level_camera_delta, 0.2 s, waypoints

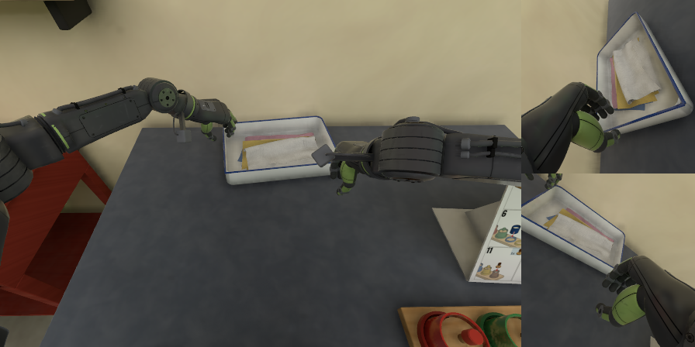R 169 410 318, -2 100 0, 0 0 100, 28, tips 15 25 124, 21 68 125, 4 68 125, -12 69 122, -27 71 109. L -115 461 530, -1 96 28, -92 11 -38, 28, tips 15 -26 124, 21 -69 125, 4 -69 126, -12 -69 121, -27 -71 109. Base. Head 0 50. Camera 569, 0 77 64, 100 0 0

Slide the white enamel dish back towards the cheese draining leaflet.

R499500500500500500499t500500500i500500500m500500500r500500500l500500500 L480500510500502500499t500500500i500500500m500500500r500500500l500500500 B493495487
